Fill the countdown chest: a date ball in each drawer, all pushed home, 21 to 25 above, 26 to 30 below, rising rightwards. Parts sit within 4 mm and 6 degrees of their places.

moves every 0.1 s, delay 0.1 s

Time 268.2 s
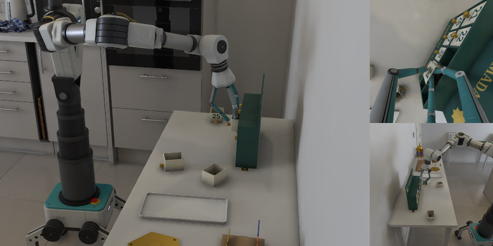C525 R543681652527596504595474482011t500480698i507504700m493504699e441589612

hold
R500492501
R500486501
R499481501498500500500
R497481502496501500500t500499501
R491486503493501497500t500498501
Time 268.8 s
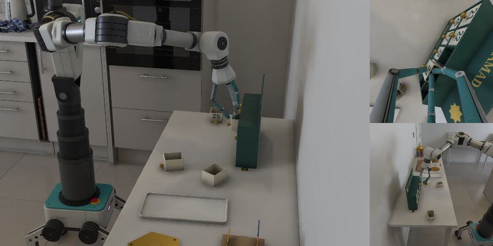C525 R543677651527596503595474482011t500480698i507504700m493504699e441588612

R485493504492501493500
R481501504492500488500
R481506503493500485500
R485511504495500483500
R490515504496500482500e482529477
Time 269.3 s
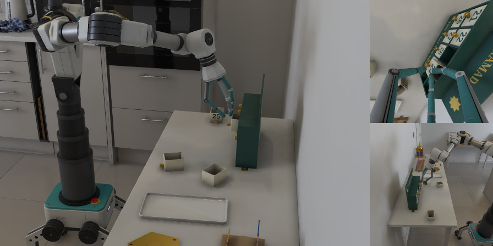C525 R538676651540591492590459484013t500478699i507504700m493504699e436586608

R496517503497500482500e485532480
R503515501497500483500
R510510500498499488500
R517505499499499493500
R521500498
